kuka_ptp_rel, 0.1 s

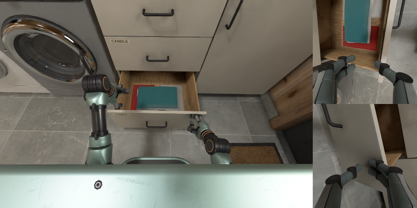R joints -32 1 116 17 -36 0, 412 -200 301, 75 17 -64, 66 -22 71, 13, tips 0 -16 145, 12 14 146, -12 14 146. L joints 5 -8 116 -2 -101 -2, 493 183 402, 34 -11 -93, -94 -2 -34, 44, tips 0 31 145, 12 -30 146, -12 -30 147. Torso joints 251. Base. Head 0 60. Camera 117 0 995, 50 0 -87, 0 -100 0

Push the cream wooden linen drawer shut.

R: PTP_REL {A1 1.76, A2 0.06, A3 -1.07, A4 -0.18, A5 -0.66, A6 0.31}
R: GRIP(16.3)
R: SET_middle({middle_x 0.0, middle_y 0.8, middle_z 1.2})
L: GRIP(43.7)
